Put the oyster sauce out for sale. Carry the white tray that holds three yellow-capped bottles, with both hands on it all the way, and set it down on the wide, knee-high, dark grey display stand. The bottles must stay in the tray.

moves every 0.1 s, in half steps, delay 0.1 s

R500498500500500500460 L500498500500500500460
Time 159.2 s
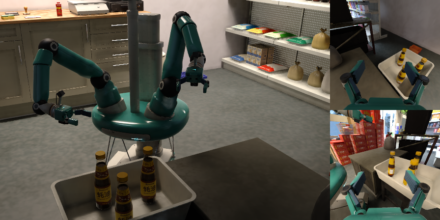C523 R412665603593508464464496407096e362601665 L527624586481529406402502520096e521573702

R498498495502502501460 L499502497500504494460
R495498487504502500460 L499508491501510487460
R493496475506504500460 L499514482503520477462
R489498465509508499467 L496520474505528467500
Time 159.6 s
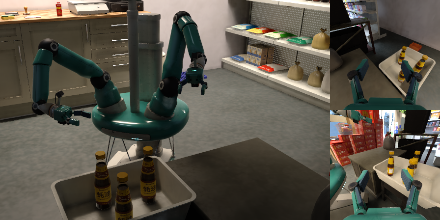C523 R412665601593509463463498407074e362601665 L527626585478531407404508525075e522572700

R485498457511510500500 L495526470505532461500
R483498452513510501500 L492530466507536457500
R482496449514510502500 L494532463509540454500
R482496449515512500500 L496534464507540453500
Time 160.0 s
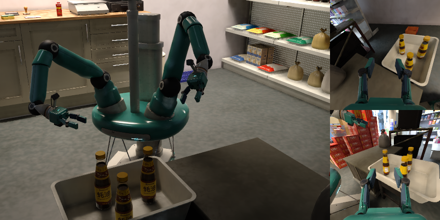C523 R408665591590513458457505410048e363602662 L525632577467544417420533549054e527571689

R482498449513512499500 L495534465507540453500
R482498449513512501500 L495532465507540453500
R480498448514512502500 L496532464507540451500
R481496451515512500500 L498532464507540451500
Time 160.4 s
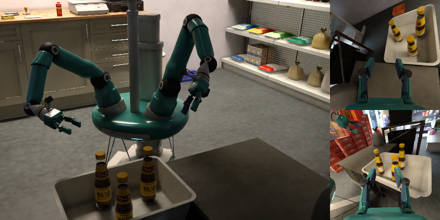C523 R405665580586518452450515415048e364604659 L524640569462561431454553571054e533573675

R481496451513512499500 L498532464505540452500
R482496449513512501500 L498534464505540452500
R482498449514512502500 L498534464507540453500
R482498449514512502500 L498532464507540451500
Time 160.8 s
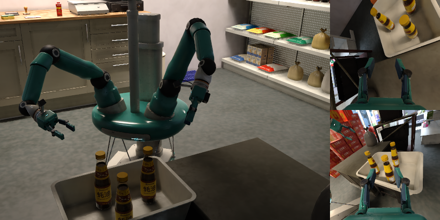C523 R400665567581525447442525422048e366607655 L524649560470579447504557582054e537576658

R480496448513512501500 L498532464507538451500
R481496451513512501500 L498532464507538453500
R482498449513512499500 L498532464507540453500
R482498449515510500500 L498530464505540452500
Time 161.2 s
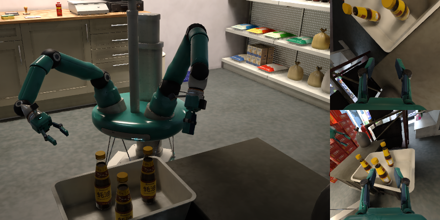C523 R396664556577530443436532430048e368611650 L523656552486590458547543577054e534580644

R482496449514512502500 L498530462505540452500
R481496451513512501500 L498530462507540451500
R484496454511510500500 L499528465506536455500
R485498459511510500500 L498526469504532460500
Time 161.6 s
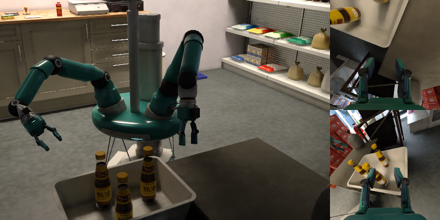C523 R393664547573536442431538438048e370616646 L523663545505593464576520562054e531584635

R488496467509508499500 L501518477502526468500
R490496476506506500500 L501512483503520477500
R495498487504504502500 L499506491502512486500
hold
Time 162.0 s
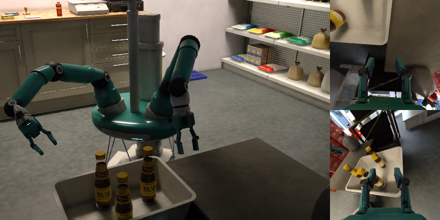C523 R390665540570540441428542444048e372622641 L522667540518592464588501547054e527588627

R500496500
hold
hold
hold
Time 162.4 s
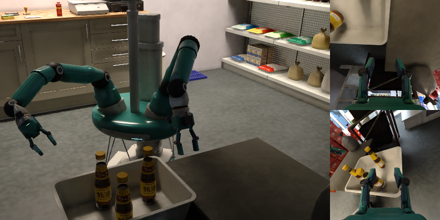C523 R390665540569541440428542445048e372623640 L522667540519591464589500547054e526589627

hold
R501494503 L499494502
hold
R499494502
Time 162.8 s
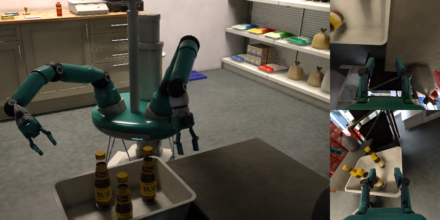C523 R390664540569540440428542445048e372622641 L522667540519591464588500547054e526588627

R500496500
hold
L502498501
R499506502e500508500 L502506501e500510500
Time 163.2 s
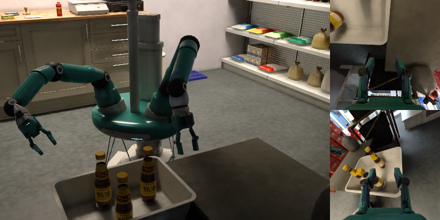C523 R390664540569541440428542445048e372622641 L522667540519591464588500547054e526588627

R499520502e500522500 L500520500e500522500
R500534500e500536500 L499534502e500536500
R502542501e500544500 L499544502e501542498
R502548501e498548499 L502548501e499546497
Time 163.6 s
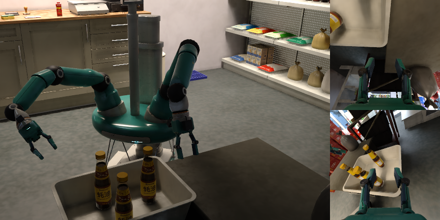C523 R390671540569541440428542445048e372629641 L522674540519591464588500547054e526595627

R499546502e498546499 L502546501e499546497
R499542502e500544500 L499542502e500544500
R499540502e500544500 L499540502e500544500
R500542500e500546500 L500540500e500544500
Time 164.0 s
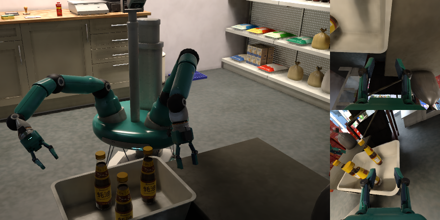C523 R390681540569540440428542445048e372637641 L522683540519591464588500547054e526603626

R500538500e500544500 L502538501e500544500
R502538501e500542500 L502540501e500544500
R502538501e500542500 L499540502e500542500
R500540500e500542500 L499540502e498542499
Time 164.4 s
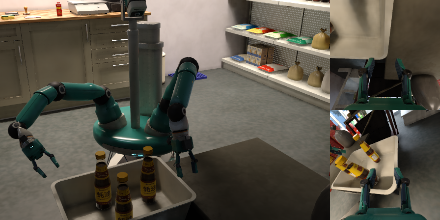C523 R390690540569541440428542445048e372646640 L522693540519591464588500547054e526612627

R499532502e500540500 L500532500e499540502
R499520502e501532503 L502520501e498534504
hold
hold
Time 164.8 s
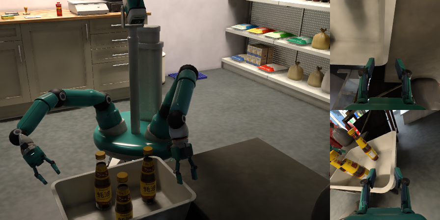C523 R390697540569541440428542445048e372655641 L522699540519591464588500547054e526621627

hold
hold
hold
R504514500 L501512498
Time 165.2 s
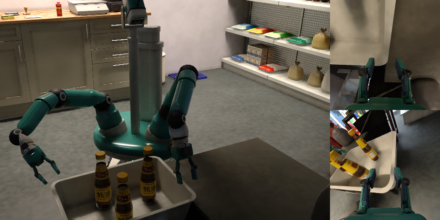C523 R390696540569541440428542445048e372655641 L522699540519591464588500547054e526621627

R510530496 L502530496
R513546490501500498500 L504546495
R515550489 L505550493
R513546490 L505544493
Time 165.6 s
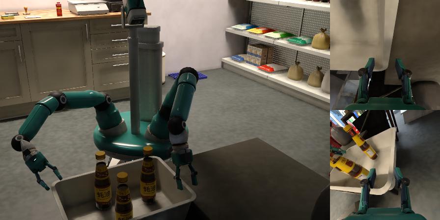C523 R393706538570540440428542445048e373660638 L523708539519591464588500547054e526624623

R510536491 L502536496
R507526494 L503526499
R506516496 L503518499
R503506499 L501506498
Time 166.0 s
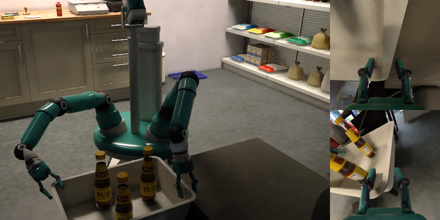C523 R394712536570540440428542445048e373664636 L524715538519591464588500547054e526626621

hold
hold
hold
R502498501500500500460 L499498502500500500460
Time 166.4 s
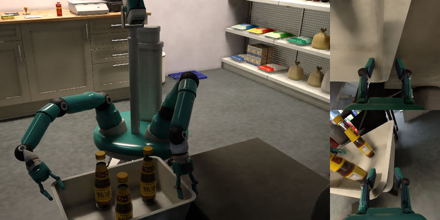C523 R394713536569540440428542445048e374665636 L524715538519591464588500547054e526627620

R502498501500500500460 L501498503500500500460
R500498500500500500460 L502496501500500500460
R500496500500500500460 L500496500500500500460
R499496502500500500464 L500498500500500500460
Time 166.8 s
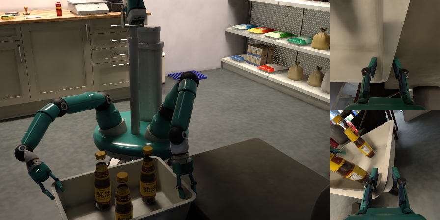C523 R395713536569540440428542445030e374665636 L524715538519591464588500547036e526627620

L500498500500500500470
R497498501
hold
R500498504 L500498500
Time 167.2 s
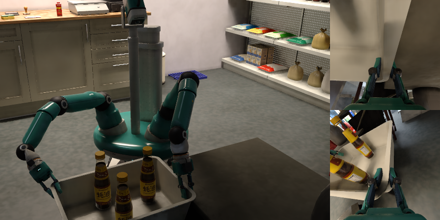C523 R395713536567541438426542448019e374663636 L523715538517591463588502547020e527627621

R505498504 L496498500
R507498505 L494498500
hold
hold
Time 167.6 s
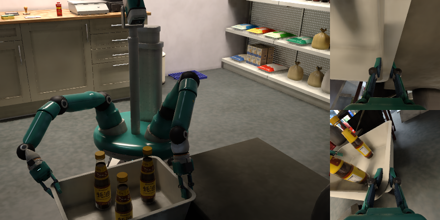C523 R395713536567541438426542448019e374662637 L523715538516592463588504547019e527627621

R507486505 L494486500
R507472505 L494472500
R507450505 L494450500
R509424504 L496430500
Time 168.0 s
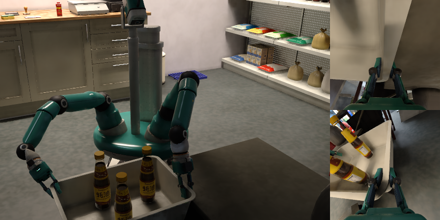C523 R394712536566543438425543449018e374662637 L523714538516592464588503548019e527626621

R511402505 L497412501
R511398505 L497406501
R509402504 L498410499
R509410504 L496418498
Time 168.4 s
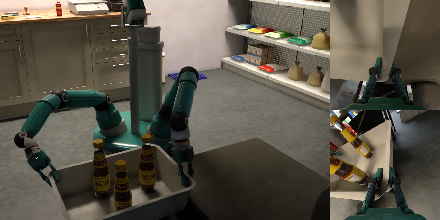C523 R394697536566543439425543449018e375655639 L523699538515592464588504547018e527622626

R509426504 L497434501
R510438506 L497446501
R510456506 L497462501
hold
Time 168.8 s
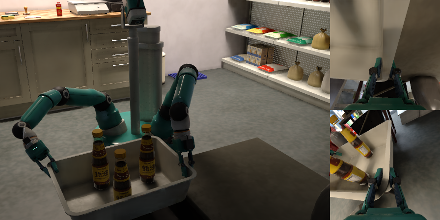C523 R394688536566543439425543449018e376652640 L523690538516592464588504547018e526620628

hold
R510472506
R512472507 L498482504
R521472513 L510482508
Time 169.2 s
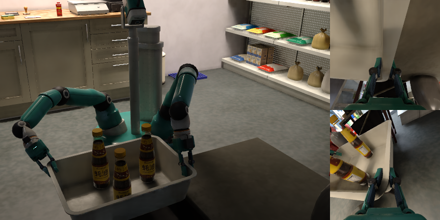C523 R394688536566543439425542449018e376651640 L523689538516592464588504547018e526620629

R534474518 L522482516
R550470525 L538482524
R561472530 L550482532502500490500
R576472536 L564482540
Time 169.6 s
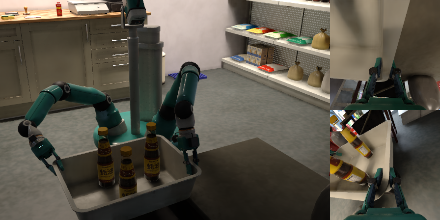C523 R401688539566543438425542449018e377646643 L529689541515592463588504547018e529618632

R585472540495488496500 L574482546
R595472546 L582482552504500491500
R598474550493486497500 L586482553
R603474549 L590484555502500490500
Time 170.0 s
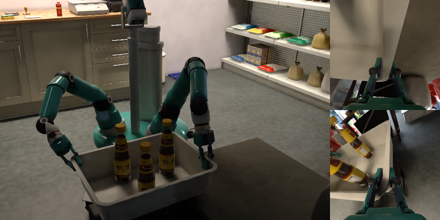C523 R417688547566543438425542449018e381635648 L546689551516592463587505548018e535615640

R603474549 L592484556
R605474550495484496500 L592484556505500489500
R603474549 L590482555505498489500
R603474549 L590482555
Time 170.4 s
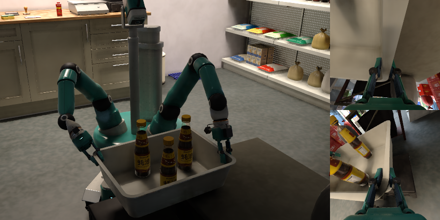C523 R437687556566543439425542448017e388626653 L565689562515592463587505549018e540613649

R604476552494484493500 L592484556
R605474550 L593484556
R605474550 L592484556504498486500
R605474550493482495500 L592482556
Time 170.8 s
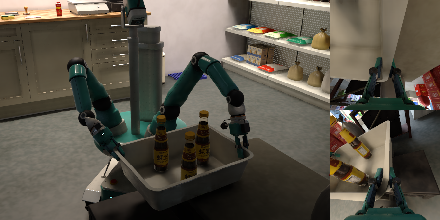C523 R457687565567543440426542448017e396621656 L585689573515592463586506550017e543612654

R605474550 L593484556
R607476551 L593484556504498486500
R604476552494482493500 L592486556
R595480546 L583488550
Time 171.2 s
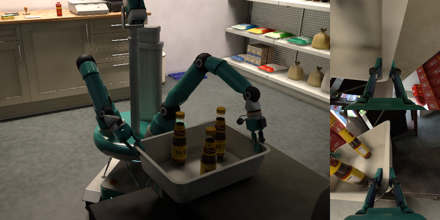C523 R477687575567544440426541447017e407617658 L605689585516592464585506552017e547614656

R586482543 L573490543
R570488534 L559494535504498486500
R558492527 L547500528
R542498518 L529506519
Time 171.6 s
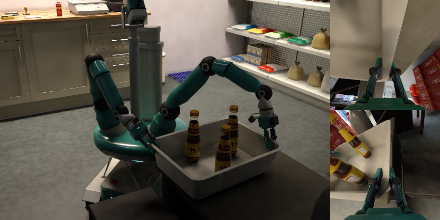C523 R492689582568545442427540445017e416616659 L619691593516592465585506553017e553618655

R530500512493486491500 L517508511
R518500510 L507508505
R514498508 L503508503
R512498507 L499504502
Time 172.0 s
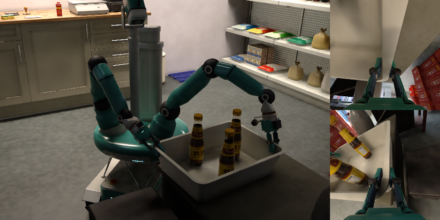C523 R495695584569543442427540445018e421619656 L623697595517592464585506553018e557621655

R511498505 L499500502
R507496505 L502500501
R503496503 L504500500
L506500500
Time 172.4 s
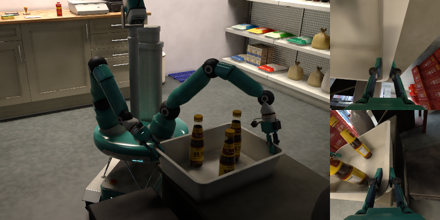C523 R495695584569542441428542445018e421619655 L623698595517591463585505553018e557621654

hold
hold
R503496503495486496533 L506500500505502489534
hold
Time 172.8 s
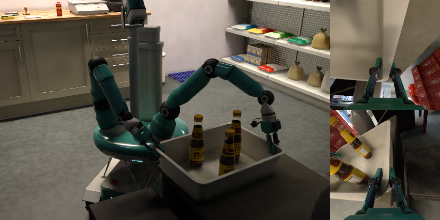C523 R495695584569542442428542445018e421619655 L623698595517591463585505553018e557621655

hold
hold
hold
L500496500502500496500
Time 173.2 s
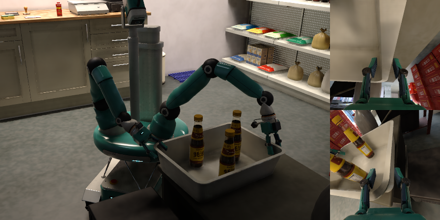C523 R495695584573540444431542441052e420620655 L624698595520591465585501553048e556621654

hold
hold
R498490504 L499490502
R493476506 L498476504
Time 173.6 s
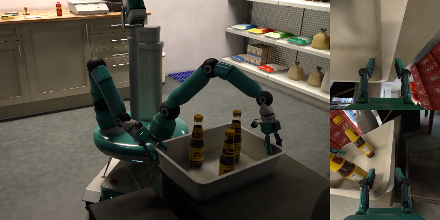C523 R496695584573540445432542440052e420620654 L624698595521591465585500553052e556621654

R487458510 L497456507
R484440513 L496440509
R480426516 L495426511
R477416519 L493418512
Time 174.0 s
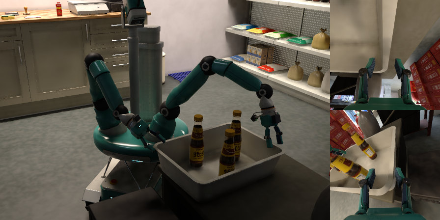C523 R493685587573540445432542440052e416616660 L623688597522591465585500553052e553618656

R477420519 L494420510
R481434514 L494432508
R488456508 L496456505
R494478504 L499480502
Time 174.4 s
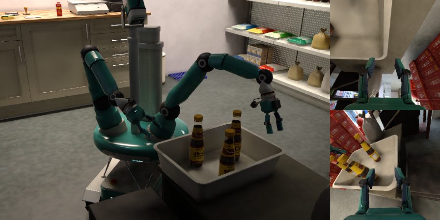C523 R488669590573540445432542440052e409609672 L621672599522591465585500553052e549615659

hold
L500498500
hold
hold
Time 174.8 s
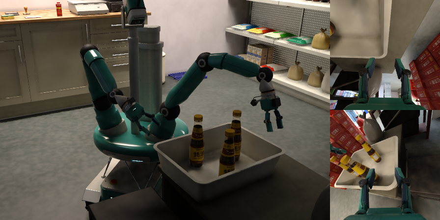C523 R488669590573540445432542440052e409609673 L621672599521591465585500553052e549615659

hold
R503498499
L501498498
hold
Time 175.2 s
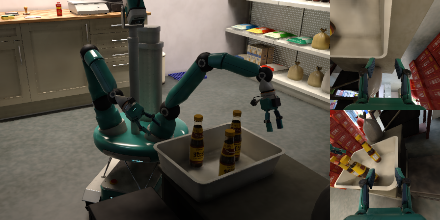C523 R488669590573540445432542440052e409609672 L621672599521591465585500553052e549615659

hold
hold
hold
hold
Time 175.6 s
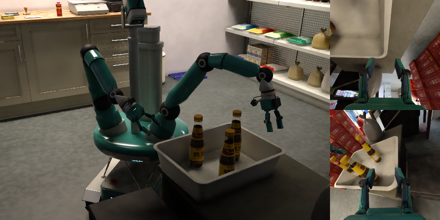C523 R488669590573540445432542440052e409609672 L621672598521591465585500553052e550615659

hold
hold
hold
hold
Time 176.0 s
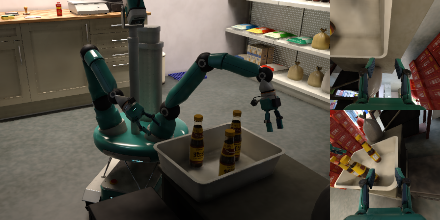C523 R488669590573540445432542440052e409609672 L621672598521591465585500553052e550615659

hold
hold
hold
hold
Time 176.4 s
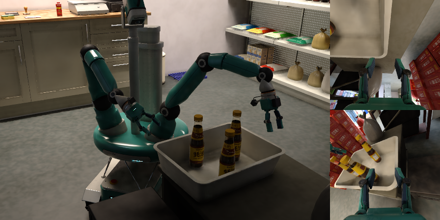C523 R488669590573540445432542440052e409609672 L621672598521591465585500553052e550615659

done
